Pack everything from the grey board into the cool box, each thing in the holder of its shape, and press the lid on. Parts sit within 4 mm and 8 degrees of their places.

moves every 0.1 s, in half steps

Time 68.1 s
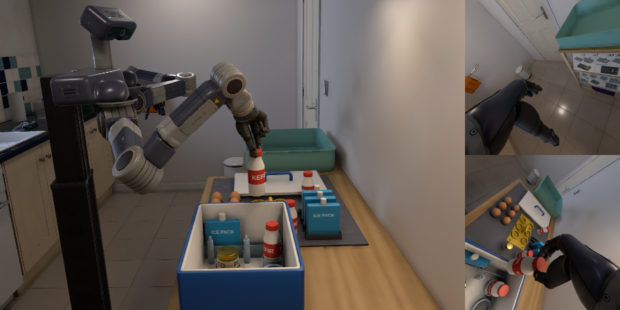C516 R513575515527596496517499599025t515526624i523567625m506566625r490542556l478541551e441575480 L397589757500600500442500418096t515512623i521394624m504394625r487393622l472396602e444547706

R525500394e500476494
R524518397e503484497
R522544409e500500500
R520568422e500514503
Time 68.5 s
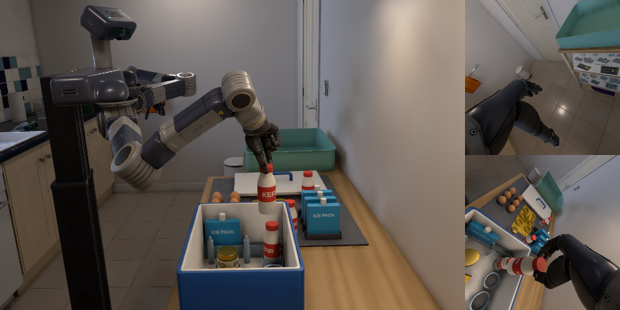C516 R518582494527596496517499599025t515526624i523567625m506566625r490542556l478541551e441572480 L397589757500600500442500418096t515512623i521394624m504394625r487393622l472396602e444547706

R514588440498500501500e495524504
R510598460e492534507
R505602475e489544509
R501596486e489546512
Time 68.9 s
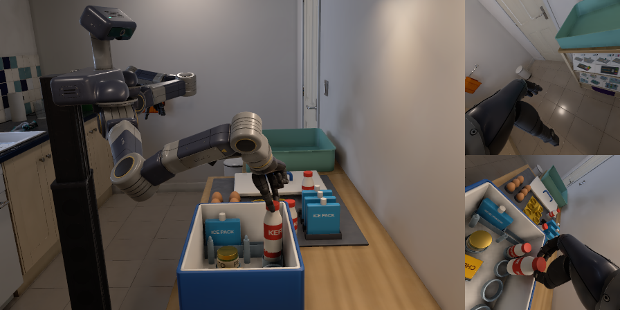C516 R521601486526596496517500599025t515526624i523567625m506566625r490542556l478541551e439579481 L397588757500600500442500418096t515512623i521394624m504394625r487393622l472396602e444547706

R499574493e492534509
R499546498
R497520503
R497504503
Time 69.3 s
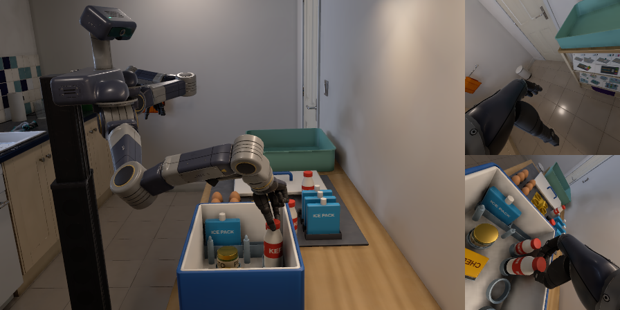C516 R521613485527596496517500599025t515526624i523567625m506566625r490542556l478541551e438585483 L397588757500600500442500418096t515512623i521394624m504394625r487393622l472396602e444547706

R497498500t501527491r500501499l500501499
hold
R497498500
R497506503
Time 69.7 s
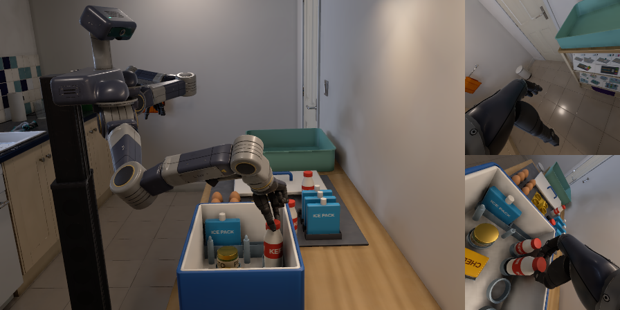C516 R521613485527596495517500599025t514526624i523566625m506566625r490543555l478542550e438585483 L397588757500600500442500418096t515512623i521394624m504394625r487393622l472396602e444547706

R497518503500502497500
R496526501
R497528500
R498528501
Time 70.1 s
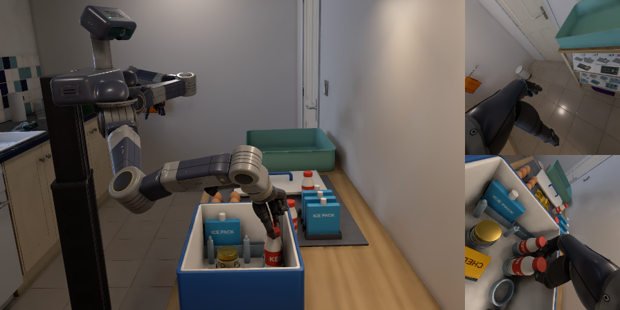C516 R521619485528596495518500598025t514526624i523566625m506566625r490543555l478542550e437588484 L396588757500600500442500418096t515512623i521394624m504394625r487393622l472396602e444547706

R498524501
R497514500
hold
hold
hold
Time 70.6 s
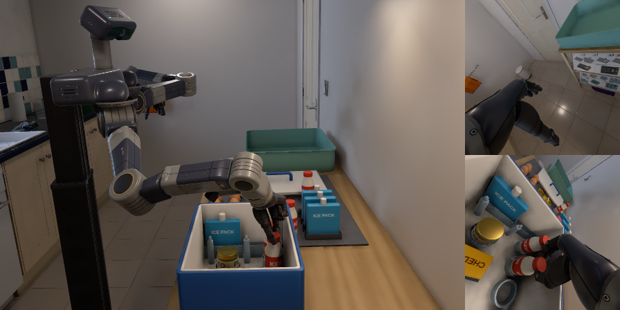C516 R521622485528596495518500598025t514526624i523566625m506566625r490543555l478542550e436590484 L397589757500600500442500418096t515512623i521394624m504394625r487393622l472396602e444547706

hold
R497498503
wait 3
Rt501514496i499493498m500493497
Rt499500500i500499500m500499500
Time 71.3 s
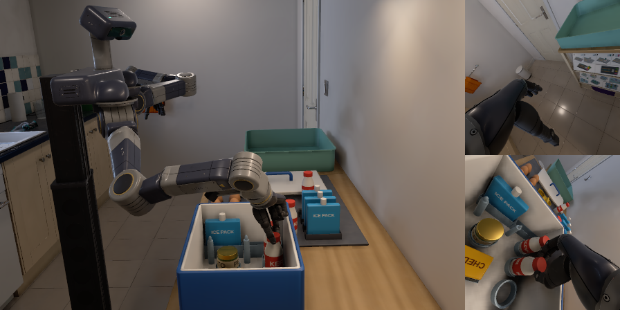C516 R521622485528596495518500598026t514525624i523566625m506566625r490543555l478542550e436590484 L397589757500600500442500418096t515512623i521394624m504394625r487393622l472396602e444547706

Rt500499500i500502500m500501500
Rt500498500i500503500m500503500
Rt500498500i500504500m500504500
Rt501495500i500506500m500507500r500499502l500499501
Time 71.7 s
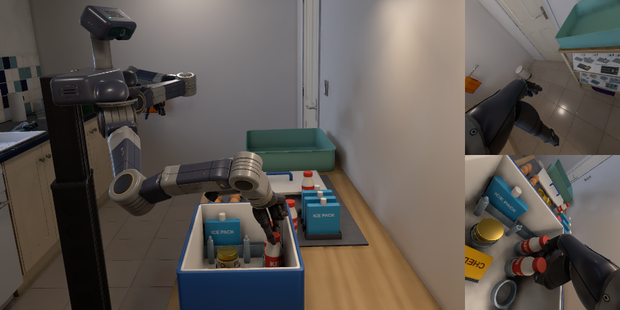C516 R521622485528596495518500598032t514522624i524569625m506569626r490543555l478542550e436590484 L397589757500600500442500418096t515512623i521394624m504394625r487393622l472396602e444547706

Rt501497500i500504500r500498506l501497503
Rm500503500r500499504l500498503
Rt501500500r500497504l501498506
Rr500499505
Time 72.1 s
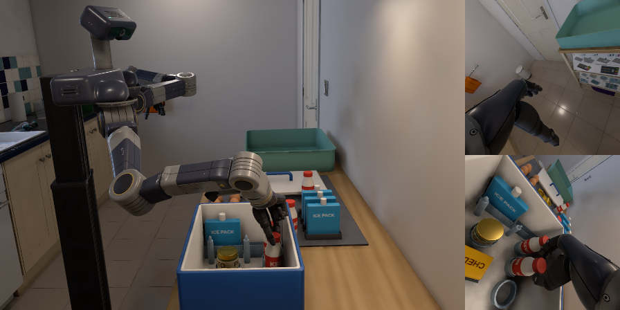C516 R521622485528596495517500598039t514519624i524573625m506574626r490541560l478540553e436590484 L397589757500600500442500418096t515512623i521394624m504394625r487393622l472396602e444547706

R497492500l501500503
R497478500l500500502
R500458506t500498500i500503500m500503500r500500502l500500502
R500436513500504500500e504474489
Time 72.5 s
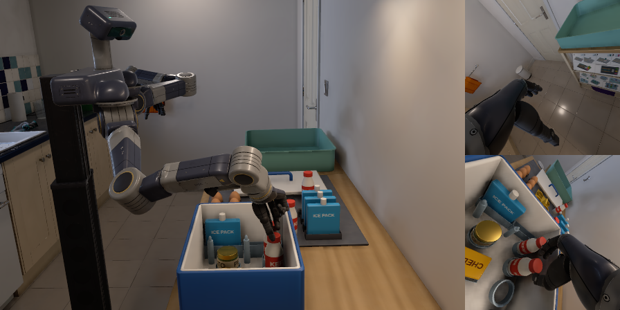C516 R521618486528596495518500598040t515519624i524574625m506574626r490540565l478539558e437588484 L397589757500600500442500418096t515512623i521394624m504394625r487393622l472396602e444547706

R506428529500510500500t500498500i500503500r500500501
R513436552500512500500
R520454575500510500500
R523474588500510500500
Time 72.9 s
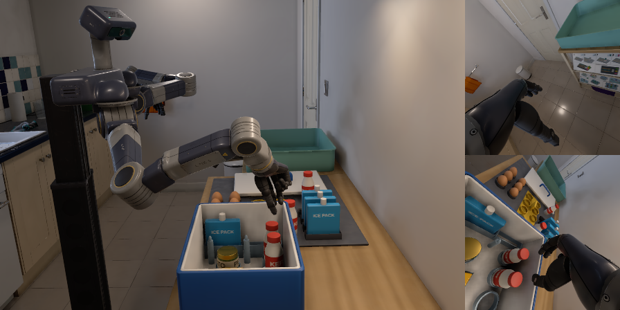C516 R524604496527596493525500597044t515517624i524577625m506577626r490540566l478539559e439585483 L396589757500600500442500418096t515512623i521394624m504394625r487393622l472396602e444547706

R526490594502510499500e519510513
R527500596502508499500e522510516
R524506595502506499500e527510519
R524512595499506498500
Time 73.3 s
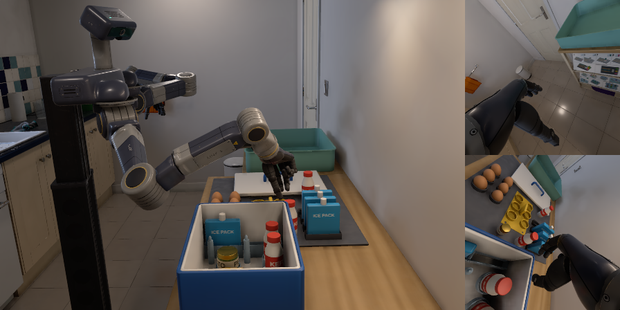C516 R529604514527596492530500595044t515517624i524577625m506577626r490540566l478539559e444587487 L397588757500600500442500418096t515512623i521394624m504394625r487393622l472396602e444547706

R524518595499506498500
R525524593502506499500
R524532585502508499500
R520542575500510497500e522518526
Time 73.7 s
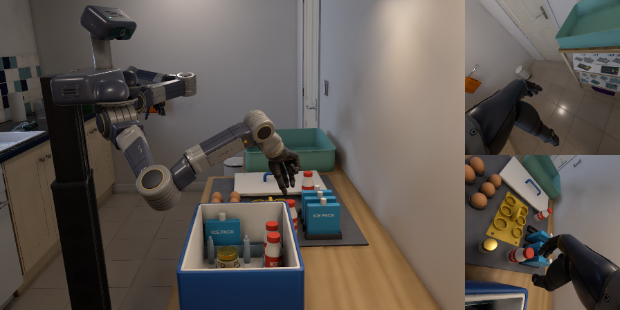C516 R535608535526596490535500594044t515517624i524577625m506577626r490540566l478539559e451591493 L397589757500600500442500418096t515512623i521394624m504394625r487393622l472396602e444547706

R513544555499510498500
R505538530500508500500
R501524510502504499500
R497512500
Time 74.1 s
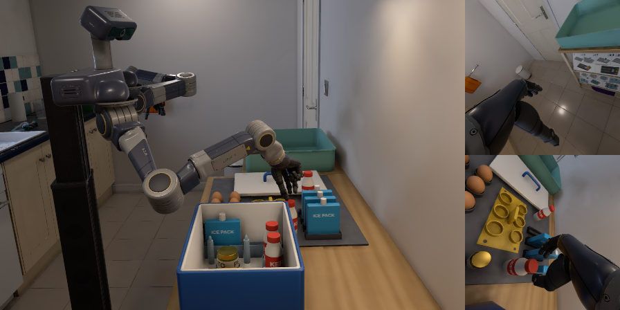C516 R538618545526596488541500591044t515517624i524577625m506577626r490540566l478539559e452595496 L397589757500600500442500418096t515512623i521394624m504394625r487393622l472396602e444547706

R497502497
hold
hold
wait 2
R497498497
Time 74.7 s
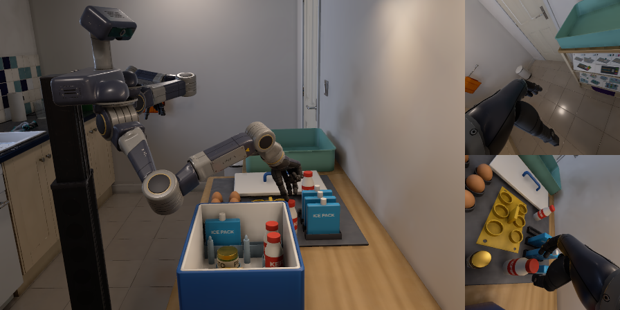C516 R538618545526596488541500591044t515517624i524577625m506577626r490540566l478539559e451595496 L397589757500600500442500418096t515512623i521394624m504394625r487393622l472396602e444547706

hold
hold
hold
R500510497
R500522497t500505500i500496500m500495500
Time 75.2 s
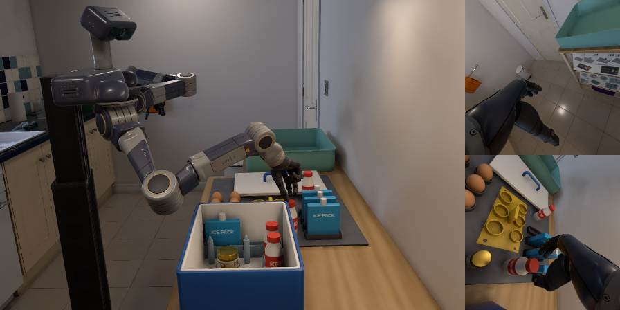C516 R538619545526596488541500591044t515517624i524577625m506577626r490540566l478539559e451595496 L396589757500600500442500418096t515512623i521394624m504394625r487393622l472396602e444547706

R497530497t500506500i500495500m500494500
R497526497m500494500
R499516498t500504500i500495500m500494500
Rt500504500i500495500m500494500
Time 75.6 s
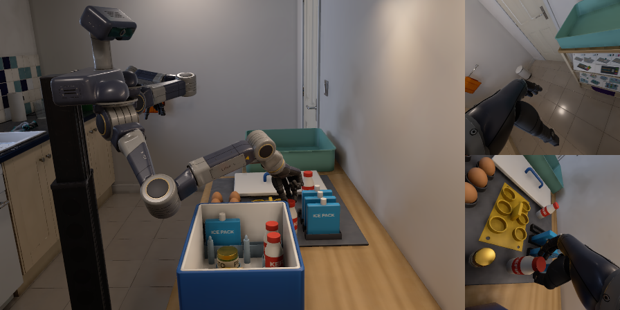C516 R538624544526596488541500591032t515523624i524571625m506570626r490540566l478539559e450598497 L397589757500600500442500418096t515512623i521394624m504394625r487393622l472396602e444547706

Rt500504500m500494500
Rt500499500i500495500m500494499
Rt500506499i500498500m500497499
Rt501517495i499493498m500493496r500501498l501500498
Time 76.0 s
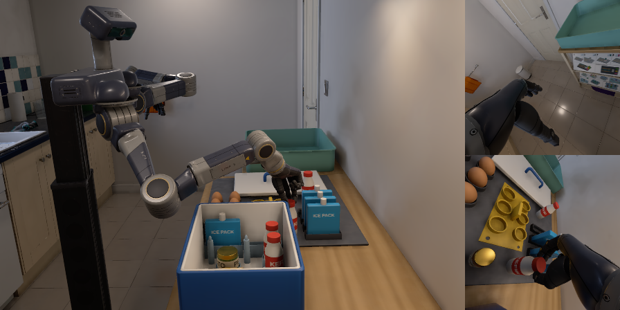C516 R538624544526596488541500591029t515522625i524567626m506565626r490540566l478539559e450598497 L396589757500600500442500418096t515512623i521394624m504394625r487393622l472396602e444547706

Rt503529491i498490497m499489495r500500497
Rt503529490i498488496m499487494l501501497
R497496500i498486496m499486495r500500497
R497482500r500500497l500500498
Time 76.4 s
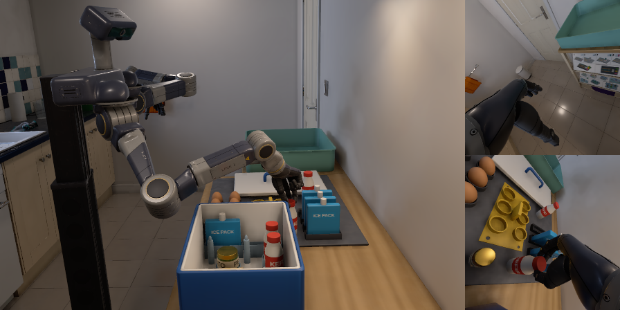C516 R538624544526596488541500591025t515526624i523568625m506566625r490540563l479540557e450598497 L397589757500600500442500418096t515512623i521394624m504394625r487393622l472396602e444547706

R499460498r500500497l500500498
R497430497m500486494r500500497l500500498e519460486
R496404493
R493392485t502527491r500501497l500501498
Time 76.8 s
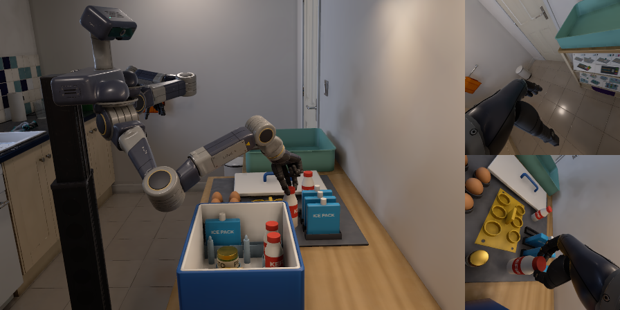C516 R538611544527596488541500591025t515526624i523568625m506565626r491540559l479540554e453591494 L397589757500600500442500418096t515512623i521394624m504394625r487393622l472396602e444547706

R492390478
R490394467e517438483
R488400455r499501499l500501498e510438481
R485408439500502503500e500444479
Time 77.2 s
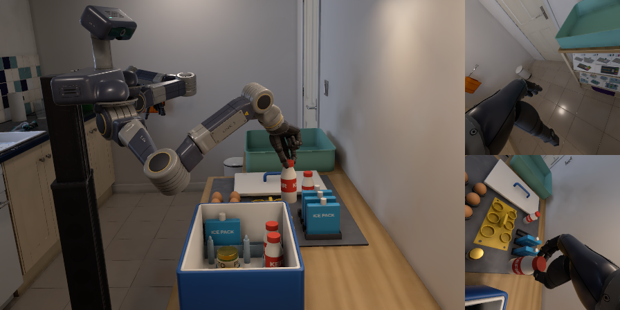C516 R537588537527596488541500591025t515526624i523568625m506565625r490541557l479541552e456578491 L397589757500600500442500418096t515512623i521394624m504394625r487393622l472396602e444547706

R481418426e492450478
R479432415r500501499e483460478
R477446406e478466477
R475462400e472474477
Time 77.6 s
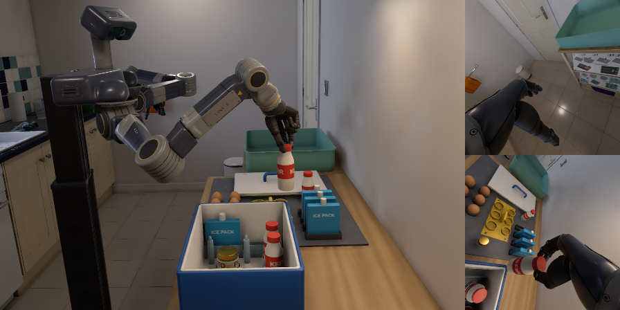C516 R533574522525596488542500591025t515526624i523568625m506565625r490542556l478542551e453569485 L397589757500600500442500418096t515512623i521394624m504394625r487393622l472396602e444547706

R473472396
R474480393501500502500
R472486394
R473488396
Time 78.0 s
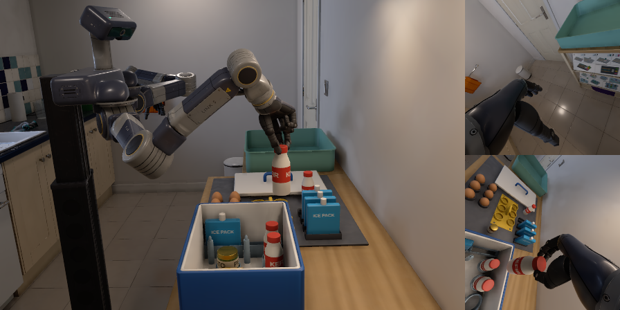C516 R528569499525596489542499591025t515526624i523568625m506565625r490542556l478542551e447565481 L396589757500600500442500418096t515512623i521394624m504394625r487393622l472396602e444547706

R475496400498500501500e481472487
R477520412e481490490
R478548426e479512491
R486576444e479532494
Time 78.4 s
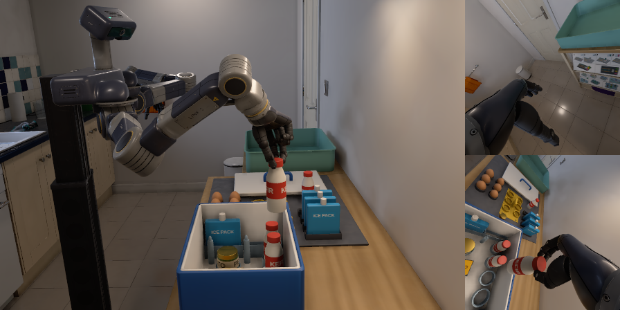C516 R522573477525596489542500591025t515526624i523568625m506565625r490542556l478542551e443564479 L396588757500600500442500418096t515512623i521394624m504394625r487393622l472396602e444547706

R490594458
R492604472501500502500
R493604482
R494604490
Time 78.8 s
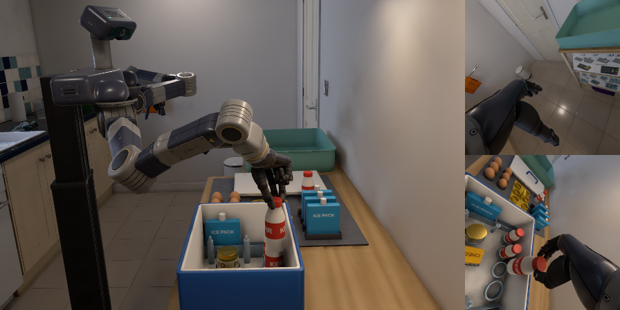C516 R521595470524597490542499591025t515526624i523568625m506565625r490542556l478542551e439575480 L397588757500600500442500418096t515512623i521394624m504394625r487393622l472396602e444547706

R496596495e484546509
R496572498
R497546500
R497522500
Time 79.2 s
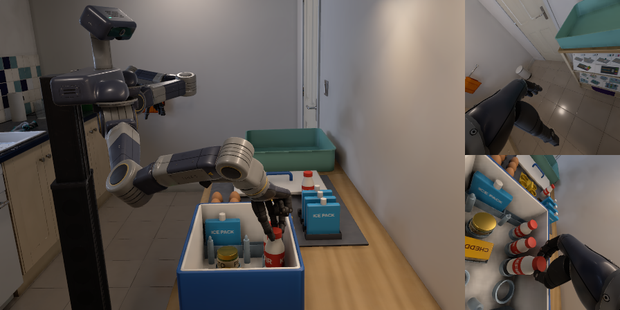C516 R520612469524597489542500591025t515526624i523568625m506565625r490542556l478542551e436584481 L397588757500600500442500418096t515512623i521394624m504394625r487393622l472396602e444547706

hold
hold
hold
hold
R497496503
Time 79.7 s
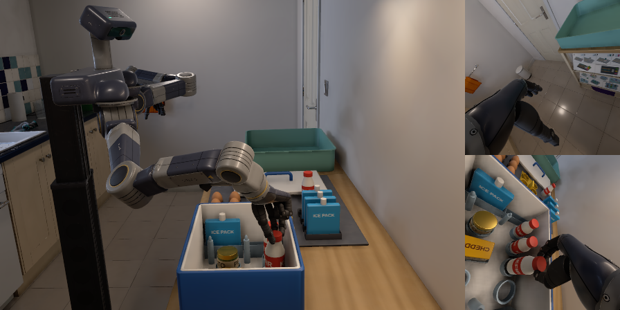C516 R521613469524597489542500591025t515526624i523568625m506565625r490542556l478542551e436584482 L397588757500600500442500418096t515512623i521394624m504394625r487393622l472396602e444547706

hold
R497496503t501527491i498485496r500501500
hold
hold
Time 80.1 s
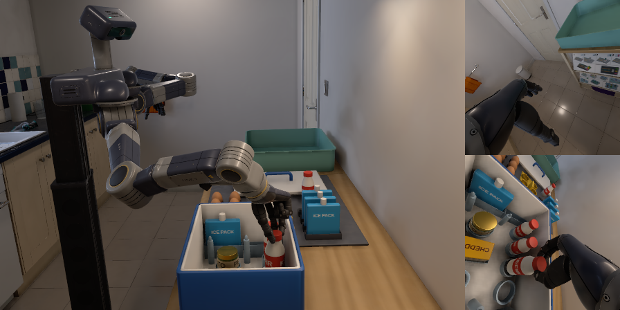C516 R520613469524597489542500591025t514526624i523567625m506565625r490543556l478542551e436584482 L397588757500600500442500418096t515512623i521394624m504394625r487393622l472396602e444547706

hold
R497508500
R497518497
R497526497499500498500
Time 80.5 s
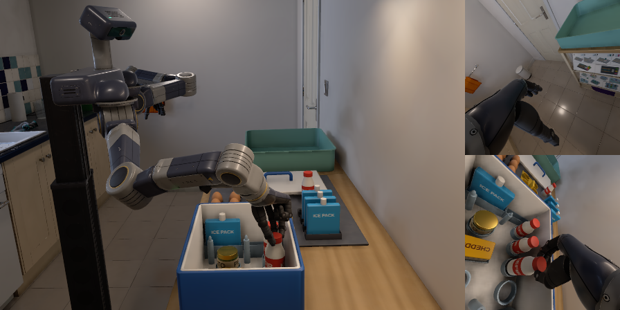C516 R520615469524597489542500591025t514526624i523567626m506565625r490543556l478542551e436585482 L397589757500600500442500418096t515512623i521394624m504394625r487393622l472396602e444547706

R497530500
R497530500
R497524500
R497512503
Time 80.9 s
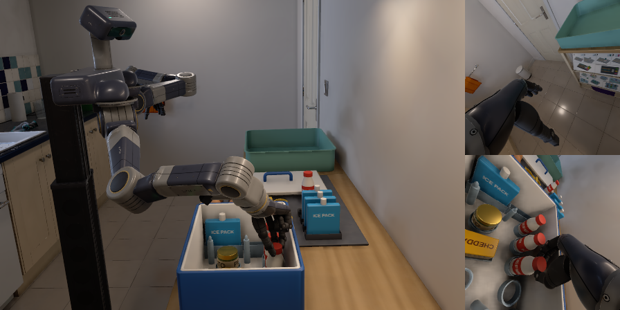C516 R520622468524596489542500591025t514526624i523567626m506565625r490543556l478542551e435588483 L397588757500600500442500418096t515512623i521394624m504394625r487393622l472396602e444547706

R498502501
R497498500
hold
Rt502521494i499489497m500490496
Rt501507499i500496499m500496499
Rt500499500i500501500m500501500
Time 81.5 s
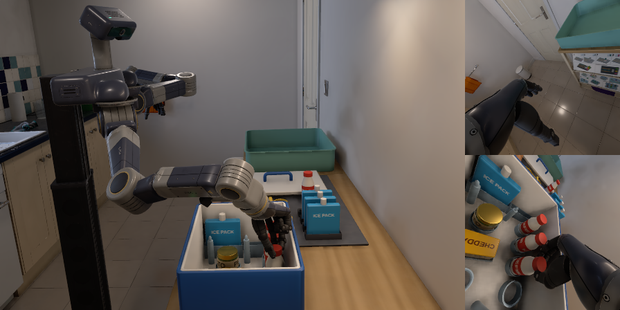C516 R520622469524596489542500591026t514525624i524567626m506565625r490543556l478542551e435589483 L397589757500600500442500418096t515512623i521394624m504394625r487393622l472396602e444547706

Rt500498500i500502500m500502500
Rt500498500i499504500m500504500
Rt500497500i500504500m500504500
Rt501496500i500505500m500507500r500498503l500499504
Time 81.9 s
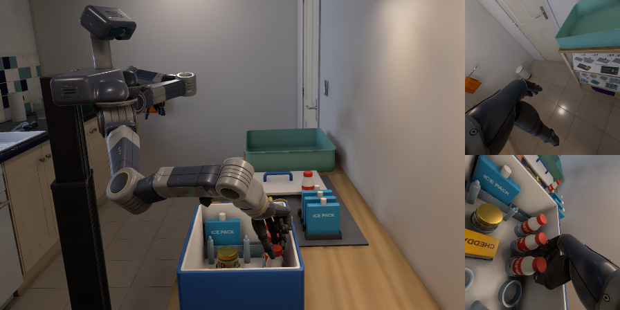C516 R520622469524596489542500591032t514523624i523570626m506568626r490543556l478542551e435589483 L397589757500600500442500418096t515512623i521394624m504394625r487393622l472396602e444547706

Rt501497500i500503500m500505500r500497504l500499503
Rr500498507l501498506
Rl500500503
Rr500500504l500500503
